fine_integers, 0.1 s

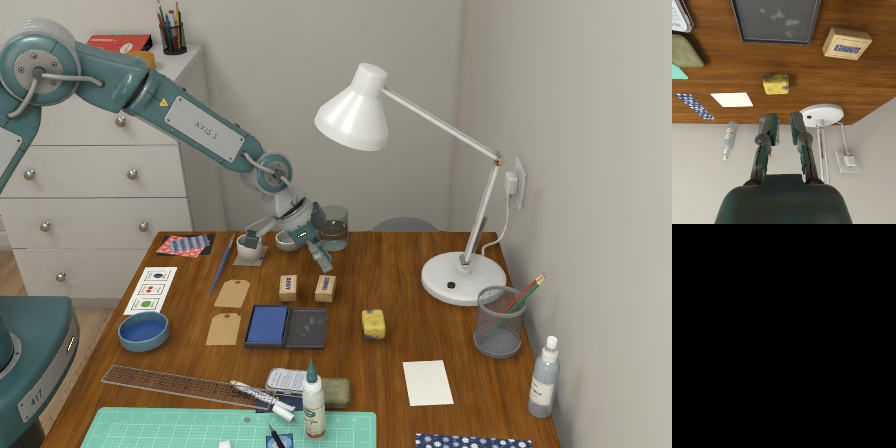R 583 207 147, 44 3 -90, -11 99 -1, 15. Base. Camera 677 -728 790, -7 85 -52, 100 6 -3
58302,20747,14745,-1460,26789,135,1455,0,0,0

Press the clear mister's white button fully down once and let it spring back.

62808,17416,15663,-1324,25897,14,1453,-10,8,-1
